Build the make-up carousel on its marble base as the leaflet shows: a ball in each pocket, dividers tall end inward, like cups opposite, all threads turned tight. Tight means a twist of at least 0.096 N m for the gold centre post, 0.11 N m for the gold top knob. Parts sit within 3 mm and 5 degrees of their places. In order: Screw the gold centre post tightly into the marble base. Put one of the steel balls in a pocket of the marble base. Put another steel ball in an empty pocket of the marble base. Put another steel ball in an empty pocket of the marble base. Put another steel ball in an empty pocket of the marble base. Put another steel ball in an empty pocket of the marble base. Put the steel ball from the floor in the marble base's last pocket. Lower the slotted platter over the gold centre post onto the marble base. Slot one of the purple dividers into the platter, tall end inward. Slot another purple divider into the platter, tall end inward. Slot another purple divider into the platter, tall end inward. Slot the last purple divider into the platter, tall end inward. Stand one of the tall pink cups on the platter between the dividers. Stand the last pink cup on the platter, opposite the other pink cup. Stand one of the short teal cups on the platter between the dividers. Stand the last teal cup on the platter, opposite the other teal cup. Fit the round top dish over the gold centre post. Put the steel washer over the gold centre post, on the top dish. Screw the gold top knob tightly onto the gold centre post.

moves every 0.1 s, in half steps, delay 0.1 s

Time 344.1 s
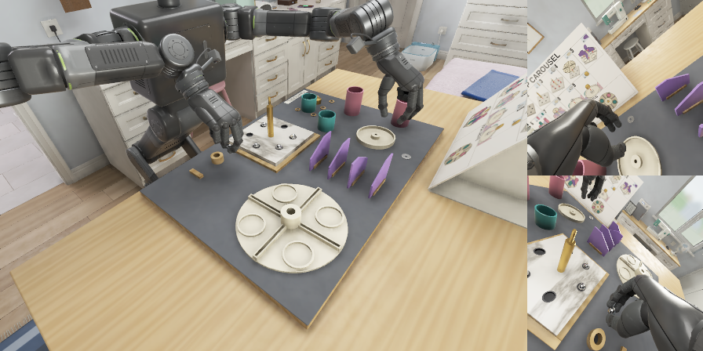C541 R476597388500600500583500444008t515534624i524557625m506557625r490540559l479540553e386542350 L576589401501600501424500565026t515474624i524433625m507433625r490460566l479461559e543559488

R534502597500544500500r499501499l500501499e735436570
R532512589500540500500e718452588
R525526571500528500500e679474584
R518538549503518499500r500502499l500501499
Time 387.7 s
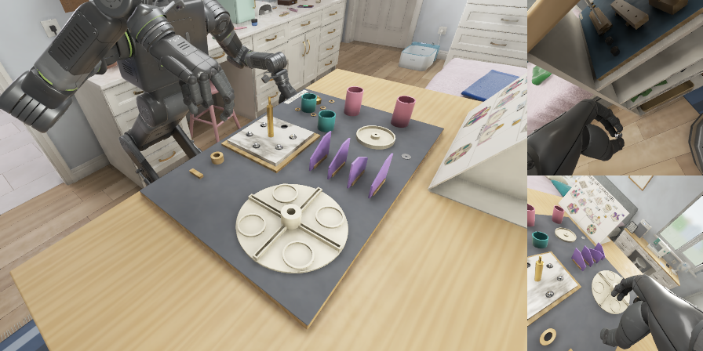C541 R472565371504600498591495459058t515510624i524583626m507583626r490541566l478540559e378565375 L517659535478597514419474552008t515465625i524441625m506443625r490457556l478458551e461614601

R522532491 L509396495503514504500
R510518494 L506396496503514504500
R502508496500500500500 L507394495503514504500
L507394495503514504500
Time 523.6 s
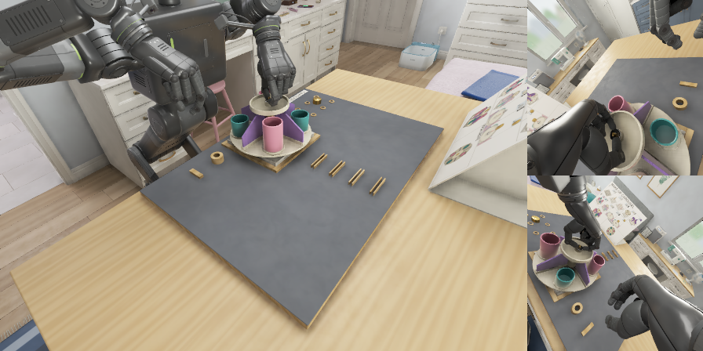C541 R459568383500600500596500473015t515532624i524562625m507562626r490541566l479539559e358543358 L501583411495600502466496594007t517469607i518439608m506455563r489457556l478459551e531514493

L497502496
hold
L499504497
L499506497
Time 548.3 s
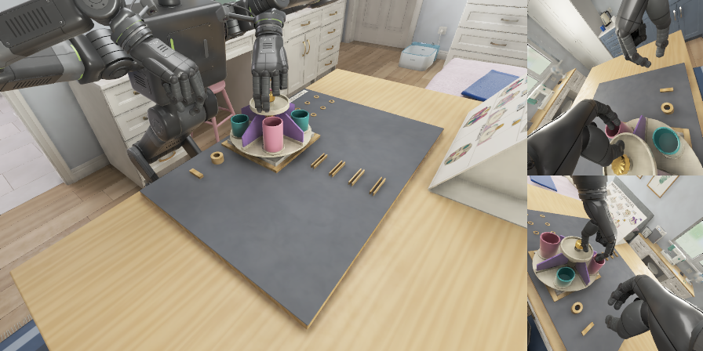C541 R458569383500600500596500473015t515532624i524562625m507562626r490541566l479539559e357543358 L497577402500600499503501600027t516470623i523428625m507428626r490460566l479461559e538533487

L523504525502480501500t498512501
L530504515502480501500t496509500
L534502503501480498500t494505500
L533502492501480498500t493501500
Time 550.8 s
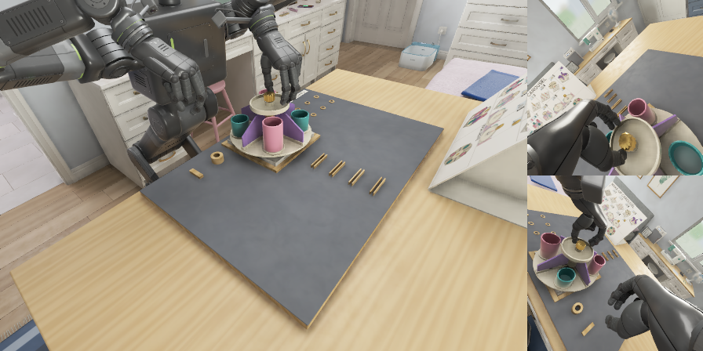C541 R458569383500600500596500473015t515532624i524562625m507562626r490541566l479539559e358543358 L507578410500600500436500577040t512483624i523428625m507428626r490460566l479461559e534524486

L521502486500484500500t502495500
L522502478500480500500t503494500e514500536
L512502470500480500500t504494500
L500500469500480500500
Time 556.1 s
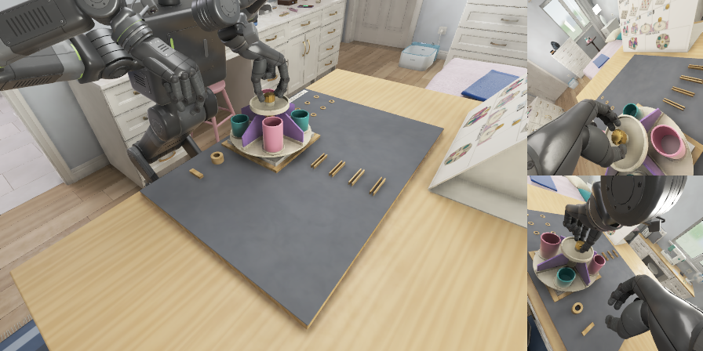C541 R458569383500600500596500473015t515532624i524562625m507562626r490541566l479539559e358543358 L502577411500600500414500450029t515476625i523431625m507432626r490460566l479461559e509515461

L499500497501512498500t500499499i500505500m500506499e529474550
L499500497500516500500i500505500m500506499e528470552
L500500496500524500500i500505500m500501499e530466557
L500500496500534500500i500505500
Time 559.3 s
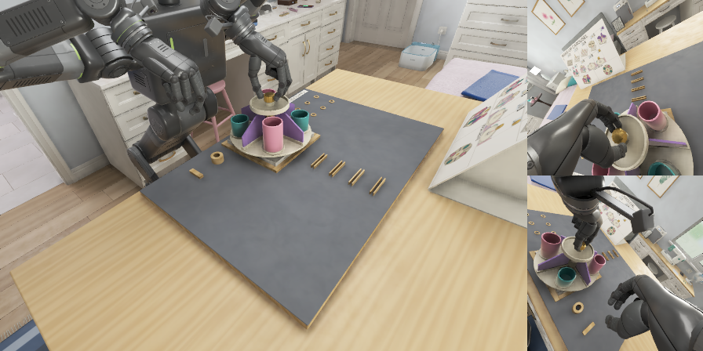C541 R458569383500600500596500473015t515532624i524562625m507562626r490541566l479539559e357543358 L501577411500600500402500521026t516475624i524434625m507435625r490458556l478459551e516509473

L510448507501510498500t499502500r500501506l501502505
L523434520500524500500r500501505l500501504
L543440539500544500500
L558460553500558500500r500500502l500500502e594518676
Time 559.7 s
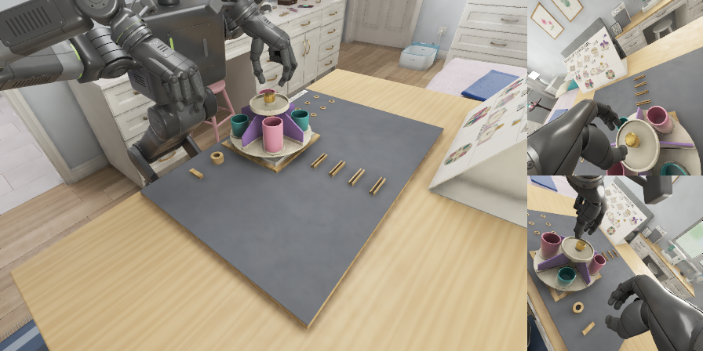C541 R458569383500600500596500473015t515532624i524562625m507562626r490541566l479539559e357543358 L505567414500600500404500529034t516478624i524430625m507429625r490460562l478461556e518506479

L566482561500568500500r500500502e599546692
L566494561500572500500i500499500e592570697
L566500560500572500500r500500502l500500502e578588695
L566502560501568498500r500500502
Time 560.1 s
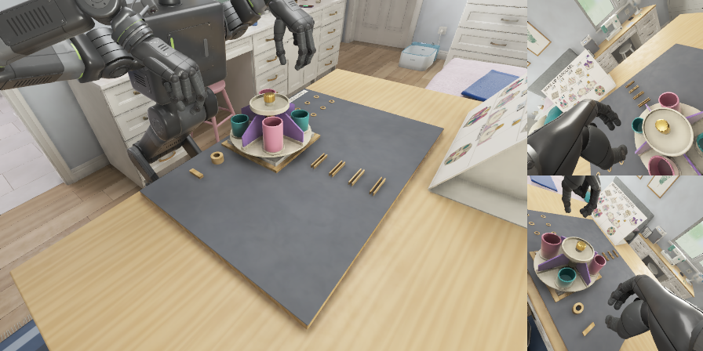C541 R458569383500600500596500473015t515532624i524562625m507562626r490541566l479539559e357543358 L518563427500600500428500569034t516478624i524429625m507429625r490460564l478461557e532511504

L560506554501556498500
L551510545500542500500l501500501
L534516530500524500500
L517518515500510500500
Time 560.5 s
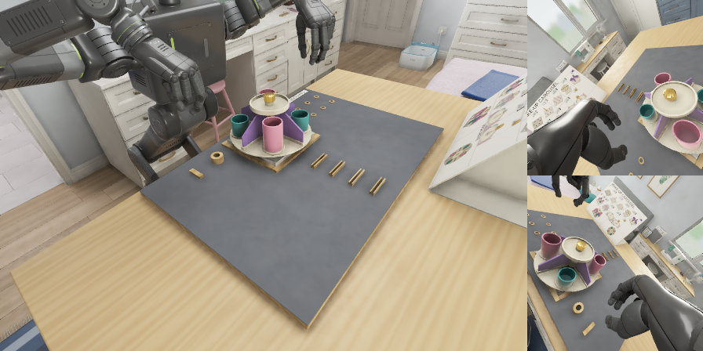C541 R458569383500600500596500473015t515532624i524562625m507562626r490541566l479539559e357544359 L528564436500600500454500589034t516478624i524429625m507429625r490460565l478461559e540524526

L504514504
hold
hold
L500502496502500501500
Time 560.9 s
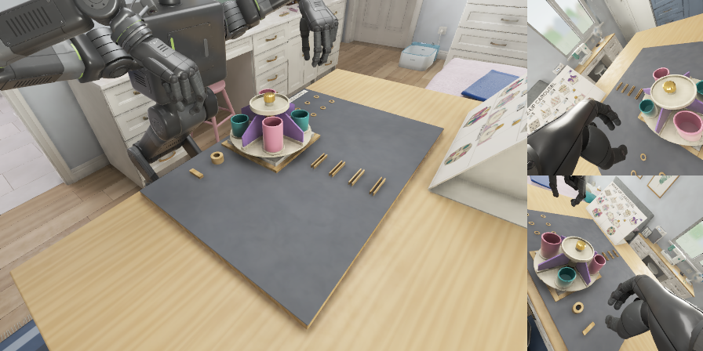C541 R458569383500600500596500473015t515532624i524562625m507562626r490541566l479539559e357544359 L530566439500600499458501591034t516478624i524429625m507429625r490460566l479461559e540527530

hold
hold
L497500496
hold
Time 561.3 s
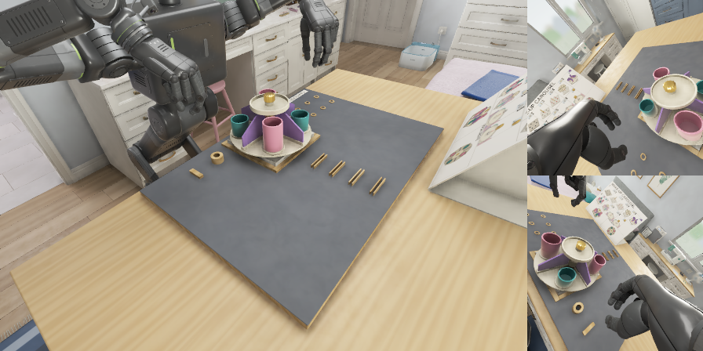C541 R458569383500600500596500473015t515532624i524562625m507562626r490541566l479539559e357544359 L531567439500600500458500591034t516478624i524429625m507429625r490460566l479461559e540527530

hold
hold
hold
hold
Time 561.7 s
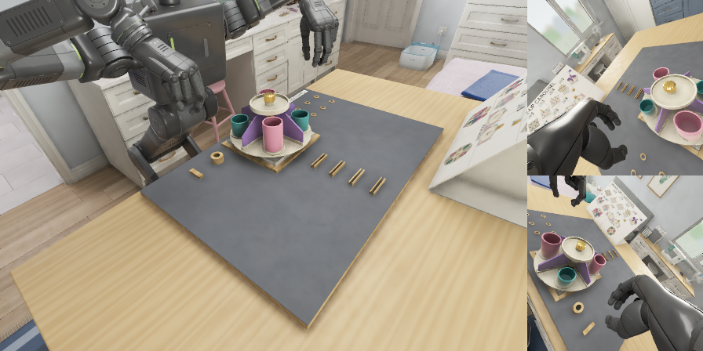C541 R458569383500600500596500473015t515532624i524562625m507562626r490541566l479539559e357544359 L531567439500600500458500591034t516478624i524429625m507429625r490460566l479461559e540527530

hold
hold
hold
hold
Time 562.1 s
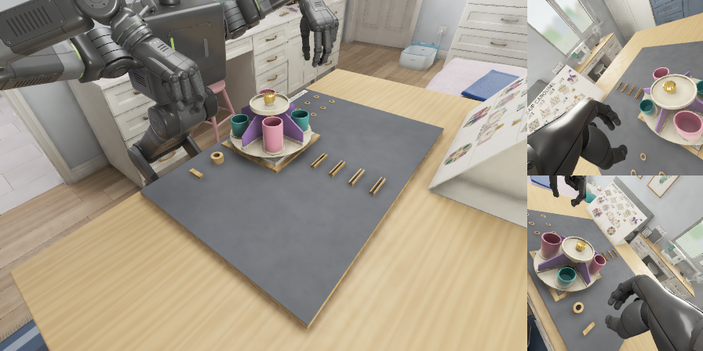C541 R458569383500600500596500473015t515532624i524562625m507562626r490541566l479539559e357544359 L531567439500600500458500591034t516478624i524429625m507429625r490460566l479461559e540527530

done
